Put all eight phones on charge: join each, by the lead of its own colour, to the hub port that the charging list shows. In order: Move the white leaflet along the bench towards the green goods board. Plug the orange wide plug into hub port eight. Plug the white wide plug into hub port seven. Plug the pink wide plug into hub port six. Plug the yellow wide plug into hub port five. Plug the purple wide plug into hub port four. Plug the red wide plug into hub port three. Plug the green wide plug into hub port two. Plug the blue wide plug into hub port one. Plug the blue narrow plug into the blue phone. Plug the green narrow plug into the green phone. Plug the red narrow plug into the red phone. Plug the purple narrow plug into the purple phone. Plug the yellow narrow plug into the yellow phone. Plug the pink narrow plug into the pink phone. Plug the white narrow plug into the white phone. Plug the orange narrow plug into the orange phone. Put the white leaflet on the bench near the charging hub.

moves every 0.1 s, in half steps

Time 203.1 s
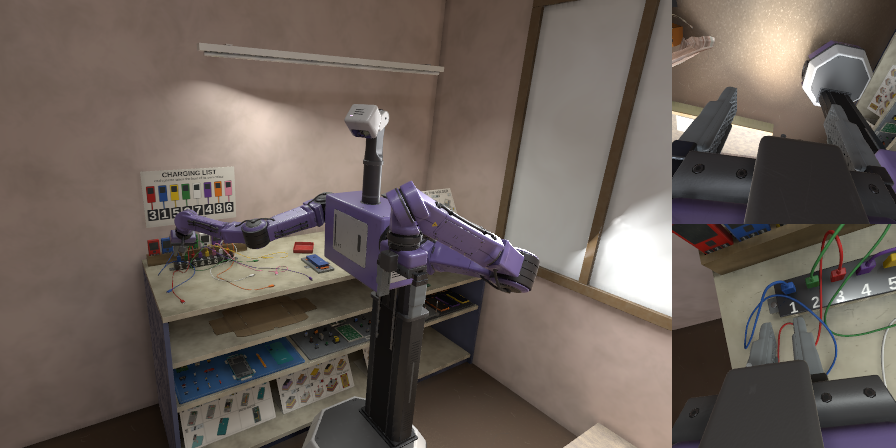C518 R340671649463583543587514548021e435622588 L539609439500600500448500586094e608595461

R508510431429518506500e487442502
R510508430427520503500
R508508428426520498500
R508506428426520496500
R508506428426520491500e480448540
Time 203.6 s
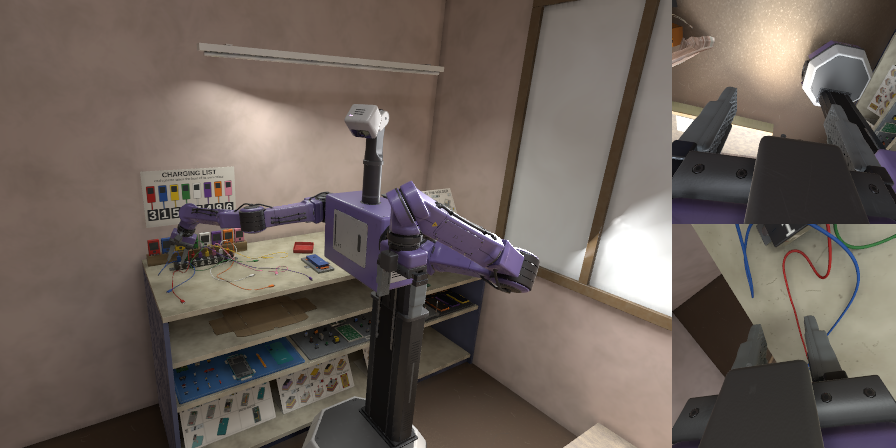C518 R342673633464593497591536518042e432609591 L539609439500600500448500586094e608595461

R510504427428520487500e479458546
R511502429427520483500e481466554
R512500430429518479500e480470560
R511500432429516476500e480478570
R512498433433514471500e483492570
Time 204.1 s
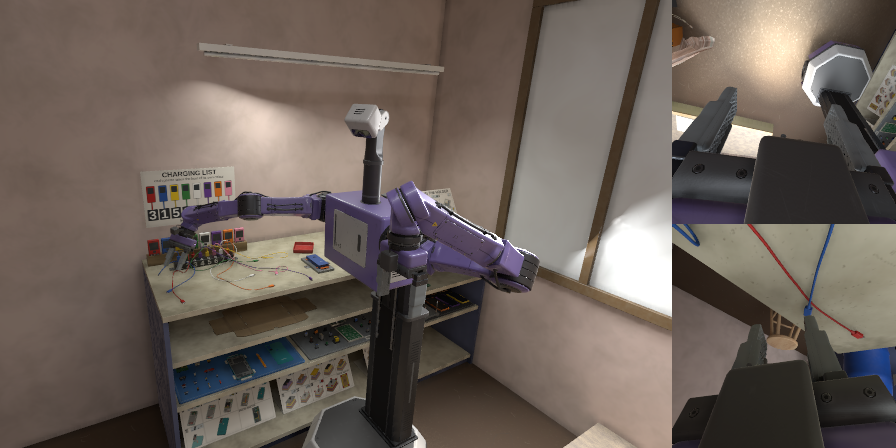C518 R344674617471583453596526486042e428602602 L539609439500600500448500586094e608595461

R511498439437512470500
R510502450448508474500
R508512464461506479500
R506526481478504487500
R502538493
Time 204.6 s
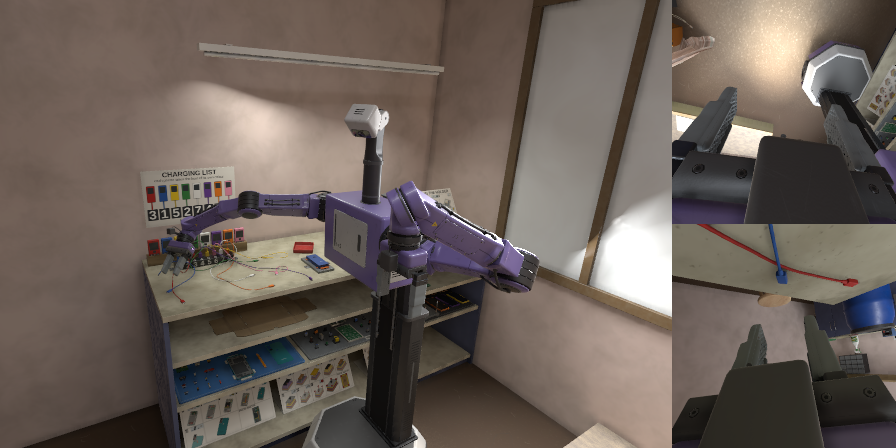C518 R346675607481566427597501475042e426604614 L539608439500600500448500586094e608595461

R502540499496500498500
R500534500
R500522500
hold
R500502500
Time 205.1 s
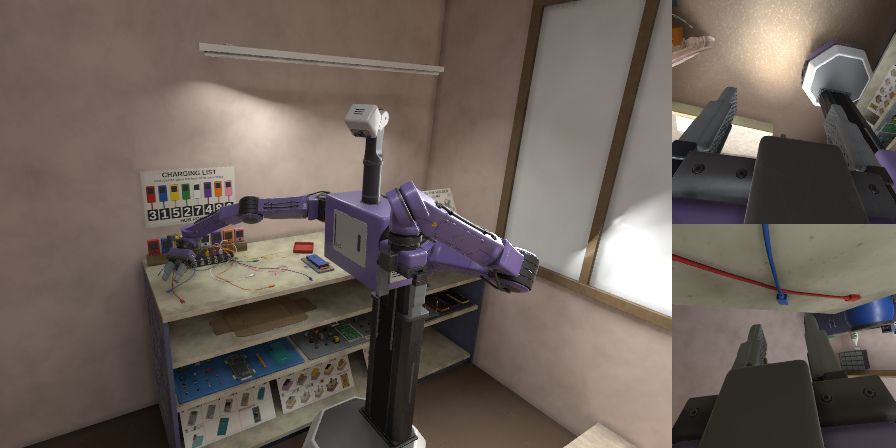C518 R346682606481565426597500475042e425610617 L539608439500600500448500586094e608595461

hold
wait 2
R500512490500500500479
R497524480
R498538474
R497542477e505538496
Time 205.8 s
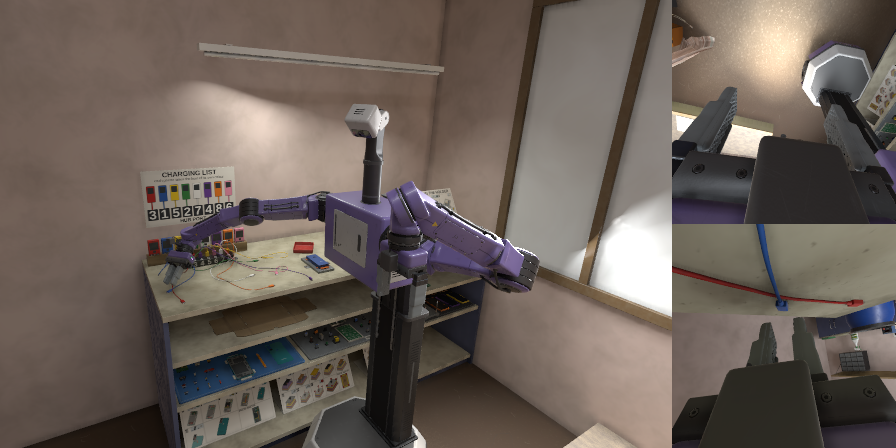C518 R346685604481565426597500475021e426612616 L539609439500600500448500586094e608595461

R499536486
R498526494
R500514500500502503500
hold
hold
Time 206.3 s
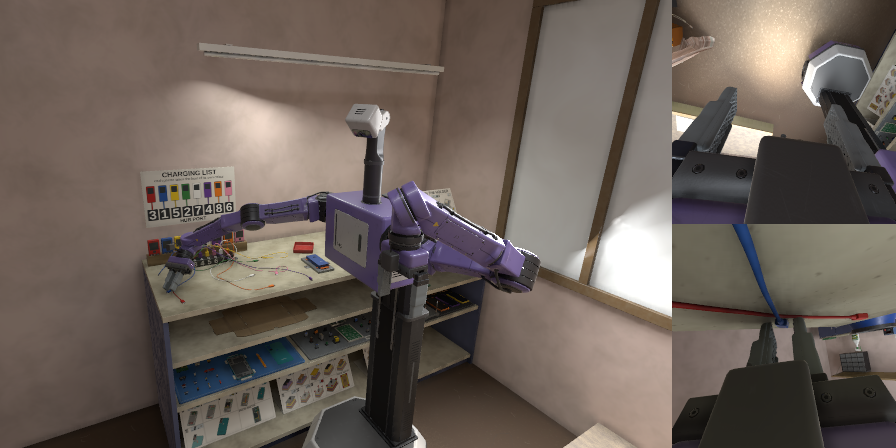C518 R346689602480564426597500475020e426617616 L540608439500600500448500586094e608595461

R498508501502500499480
hold
R498508501
hold
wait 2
R498492501
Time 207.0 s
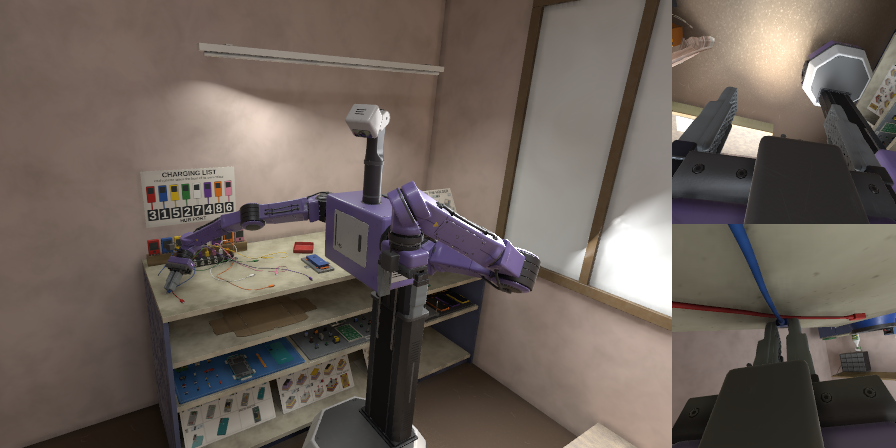C518 R346689602481564426597500475011e426616616 L540609439500600500448500586094e608595461

R498474501
R497444500
R500416500e496434478
R504398505501498502500e501428474
R510394513505494504500
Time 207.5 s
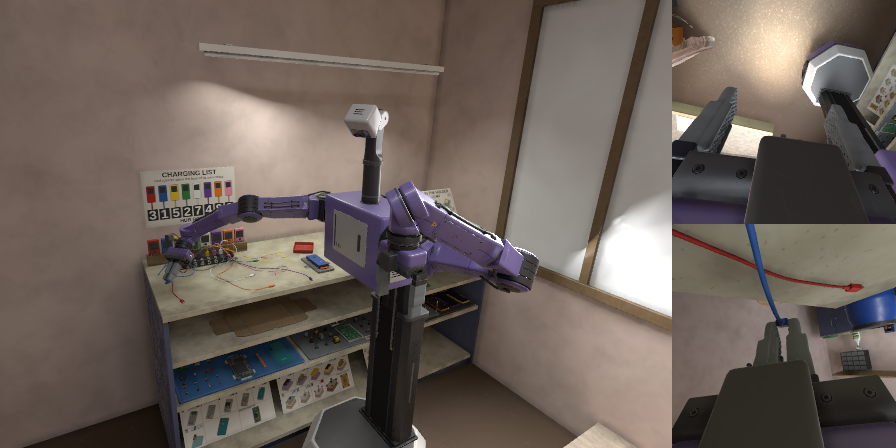C518 R346677602480565426597501474011e426606612 L539609439500600500448500586094e608595461

R517404530516486508500
R529416551528478511500
R545428576541466514500e517438470
R558434597550458517500e517448467
R565436609556450518500e518460464
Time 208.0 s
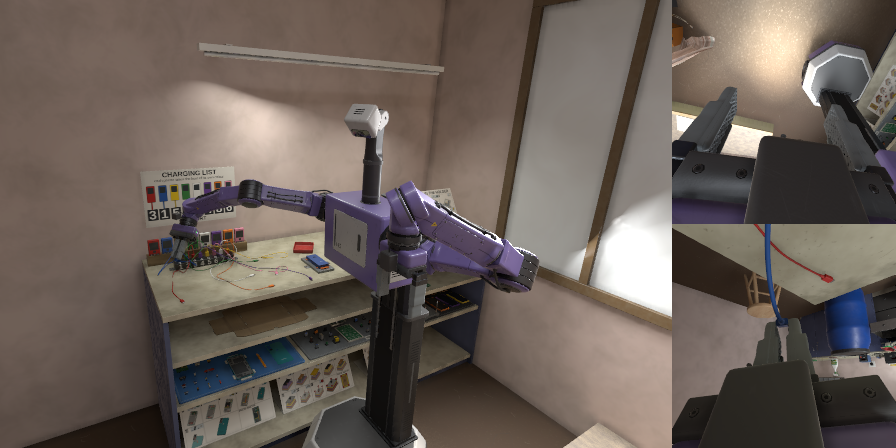C518 R353659614485578439599514493011e429590605 L539609439500600500448500586094e608595461

R566438610555446516500e516468468
R563442606551446511500e512480473
R554448595545452506500e510488480
R543462573534462502500
R529474548524474499500
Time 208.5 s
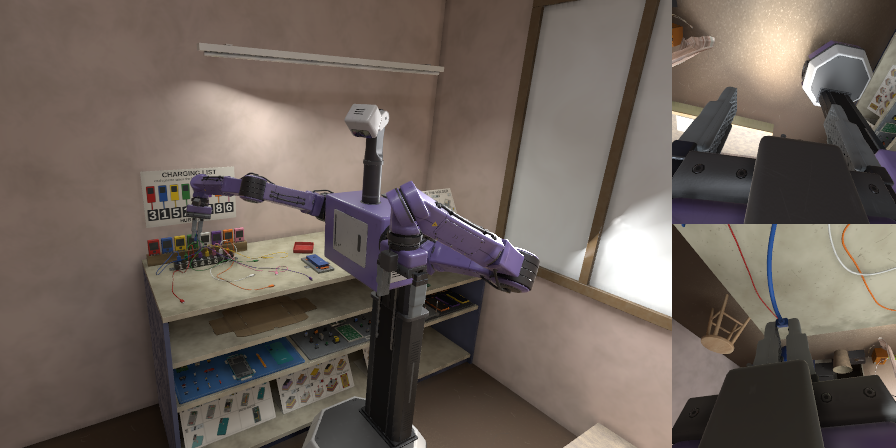C518 R365646636494594467592518535011e432585600 L539609439500600500448500586094e608595461

R517488525
R506496511507494500500
hold
hold
hold
hold
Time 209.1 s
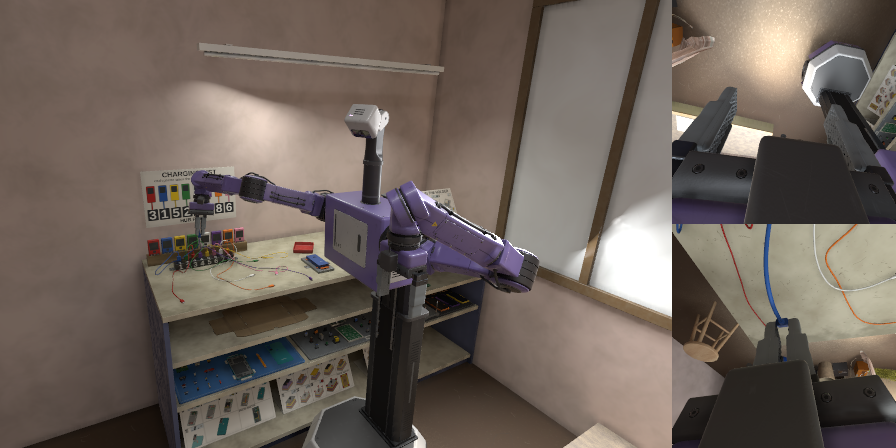C518 R367645639497596472590515541011e432585599 L539609439500600500448500586094e608595461

hold
R501500502
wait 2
B504500500
B514500500
B528500501
B542500502
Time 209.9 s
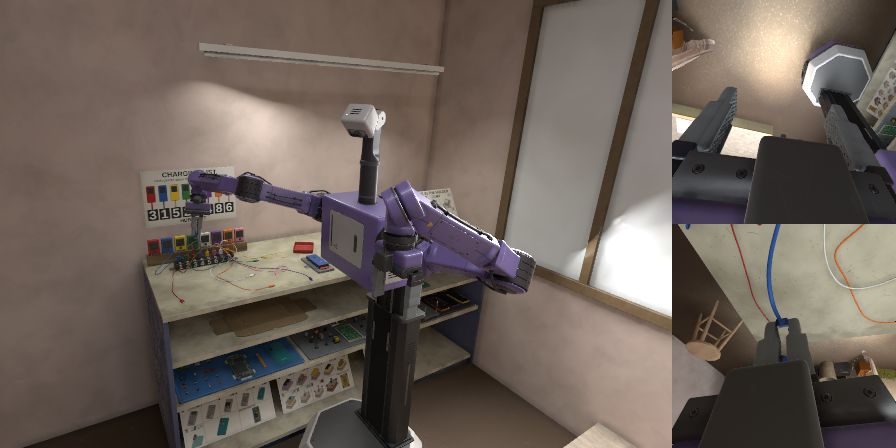C518 R362644636496596472590516541011e427585596 L534608436500600500448500585094e604595458

B554500502
B561500502
B564500502
B563500502
B558500502
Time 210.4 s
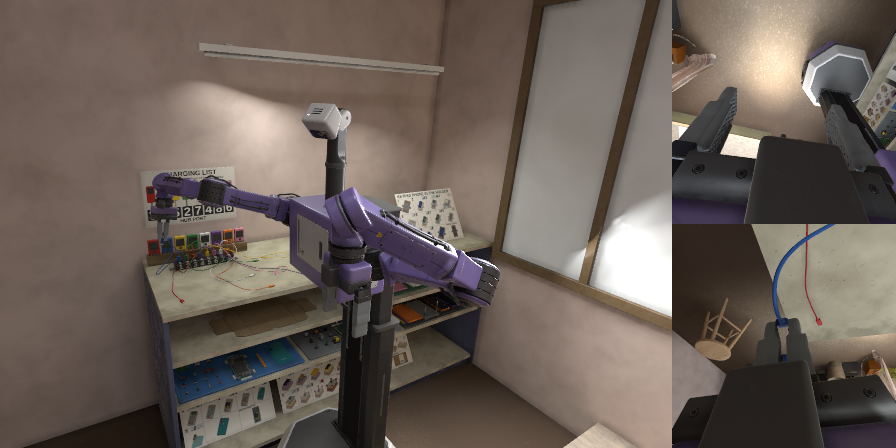C518 R334645618497596472590515542011e402585580 L507609419500600500448500585094e579595443

B549500502
B537500502
B522500501
R506496505498500501500
hold
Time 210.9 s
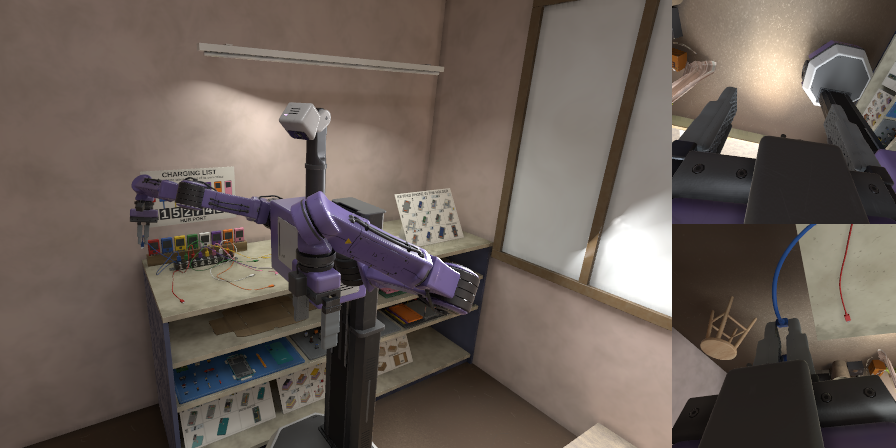C518 R322645610497596472589515542011e388585571 L497609411501600500447500585094e566595435

hold
hold
hold
R496504508506500501500
R499502526512500506500
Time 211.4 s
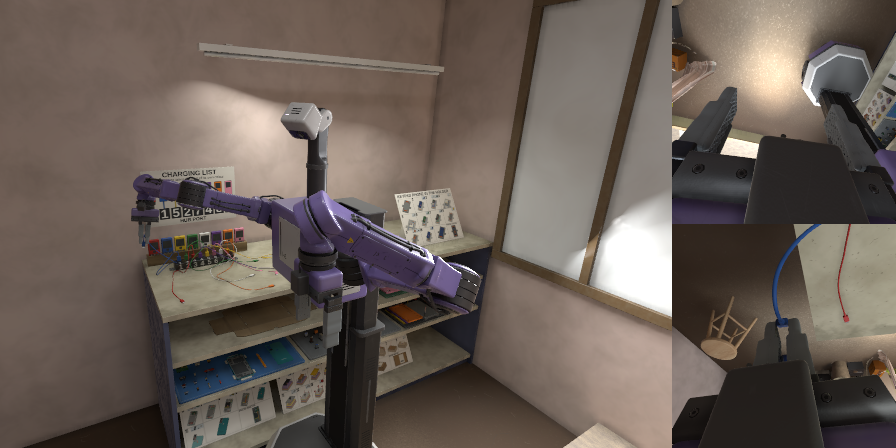C518 R323645611497596473589515543011e388585571 L497609412500600500447500585094e566595435

R502504556523500510500
R502508579535500516500e497540477
R499512604547500519500e497562472
R495514619555498523500e495578474
R496512631561498524500e497590477
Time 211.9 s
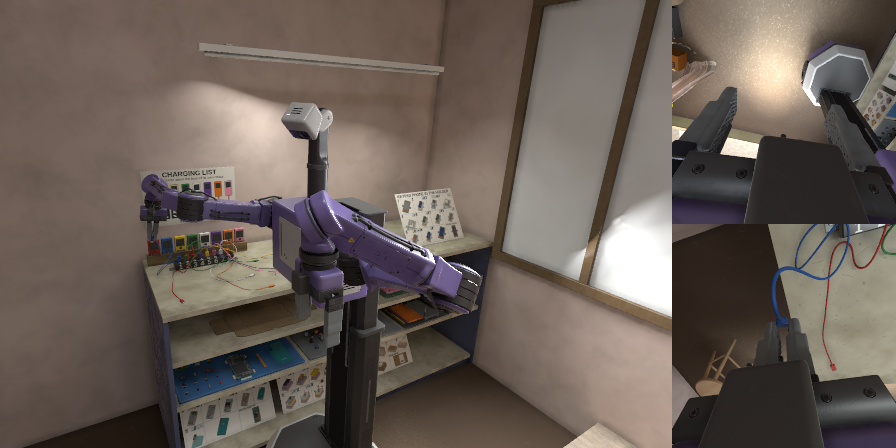C518 R323647631484599503587513547011e387594567 L497609412500600500447500585094e566595435

R499510634564500524500e499596486
R499508634565500523500e503606490
R498508630564500522500e504606502
R497508618558500517500e507600510
R495512602548500514500e506586521
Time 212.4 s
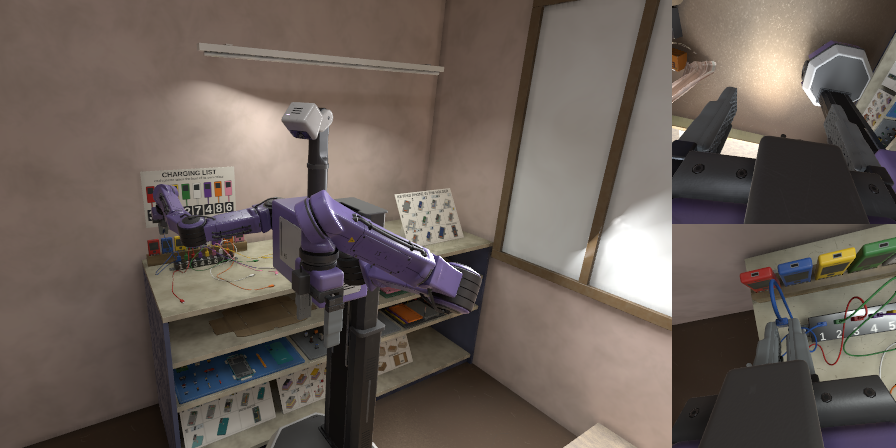C518 R322649658470584545586503551011e387615566 L497609412500600500447500585094e566595435

R488518584534500512500e501568532
R482526569522500509500e498548537
R477532555e494530542
R477536545e493520543
R479532536e493514540
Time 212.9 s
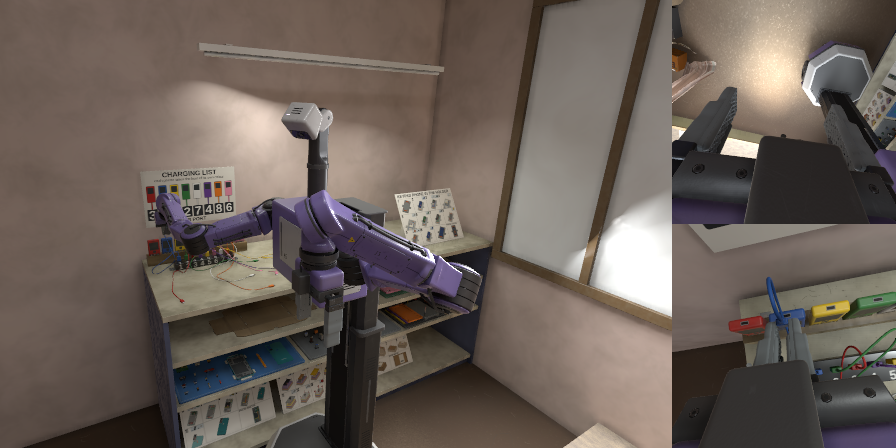C518 R318655672467577555586500551011e387626575 L497608412500600500447500585094e566595435

R485526526
R491514514
hold
hold
hold
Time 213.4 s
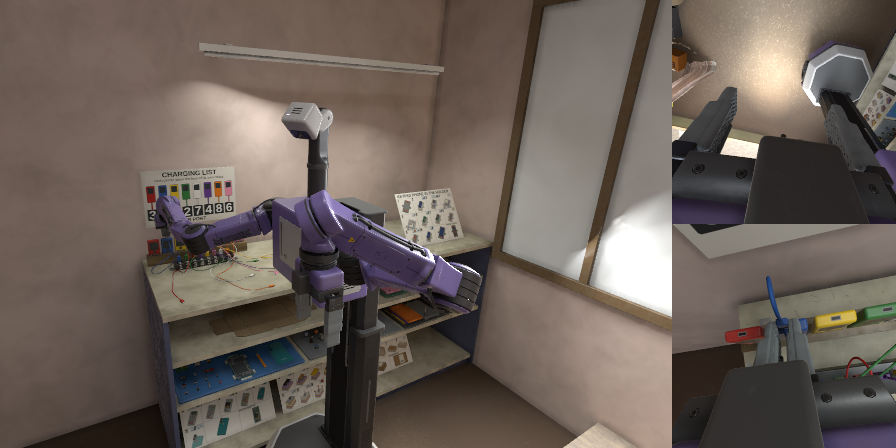C518 R317658675466576555586501552011e386627579 L497609412500600500447500585094e566595435

hold
R506500505
R513498508
R518498511
R519500508
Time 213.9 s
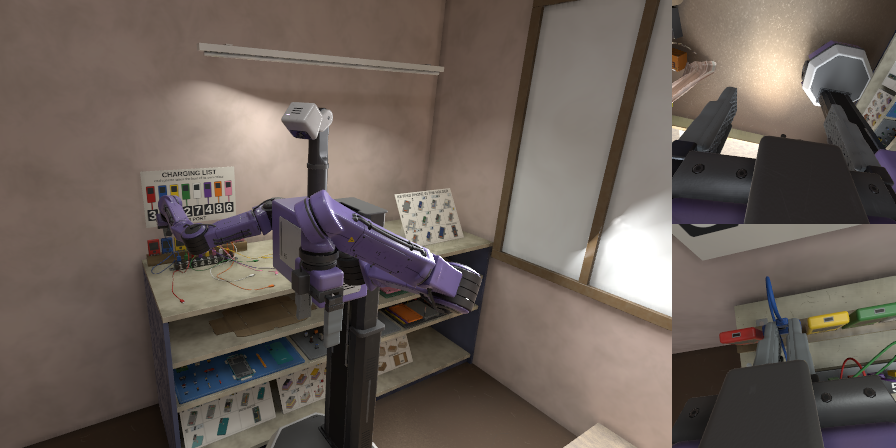C518 R318658676466576555586501552011e386627578 L497608412500600500447500585094e566595435

R513508508
R505512504
R497512500
R491508494
R486504491
